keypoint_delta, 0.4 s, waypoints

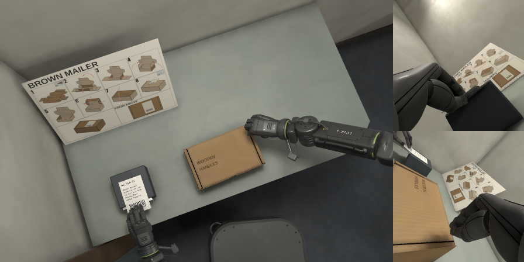R 180 1219 226, -33 94 7, -92 -34 21, 0, tips 11 33 104, 18 40 105, 3 41 105, -11 43 102, -23 44 92. L -175 1259 -14, -29 50 82, 16 87 -47, 0, tips 13 -32 104, 17 -42 105, 3 -42 106, -11 -41 103, -23 -40 92. Base. Camera 2092, 1 98 19, 100 -1 0

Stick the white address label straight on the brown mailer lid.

R500500500t500504499i501501500m500500499r500501500l500501500 L501492500500504498498497502t502485494i500508497m500506497r501505498l500500500 B500500500
